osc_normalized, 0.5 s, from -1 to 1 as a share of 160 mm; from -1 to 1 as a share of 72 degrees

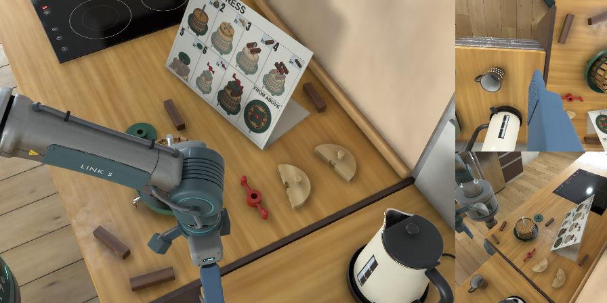R 589 -162 304, 0 0 -100, 0 100 0, 90. Base. Camera 534 -546 1166, 14 56 -81, 97 -24 1

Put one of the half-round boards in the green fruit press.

[0.021, 0.025, -0.004, -0.004, 0.003, 0.000, -1.00, 0.376, 0.323, 0.000]
